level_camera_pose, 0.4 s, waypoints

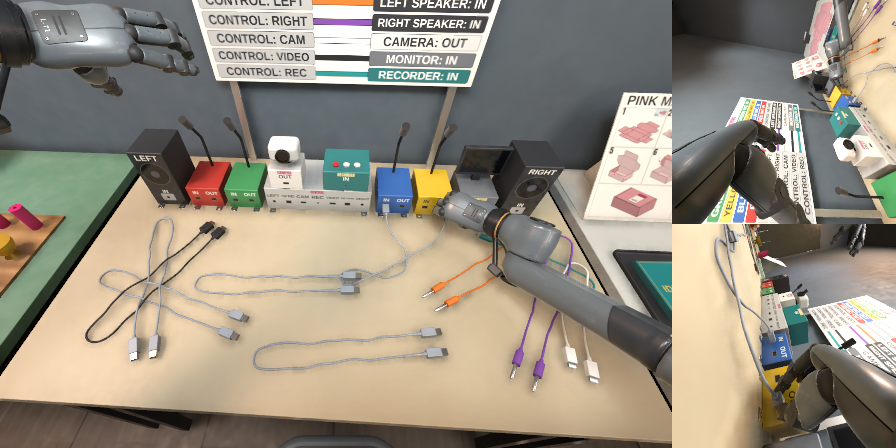R 265 562 513, -7 68 73, -87 -40 29, 1, tips 8 32 123, 24 53 124, 6 45 63, -14 43 56. L -269 200 448, 5 68 73, -95 26 -18, 96, tips 17 13 122, 29 -106 123, 6 -107 125, -18 -107 121. Base. Head 0 50. Camera 600, 0 77 64, 100 0 0
R566641378493568573413460529001t500500500i500500500m500500500r500500500 L433550362505568573405526482096t500500500i500500500m500500500r500500500 B500500500 E500500

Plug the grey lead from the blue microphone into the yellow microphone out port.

R566640378493568573413460529005t500498500i500504500 B500500499
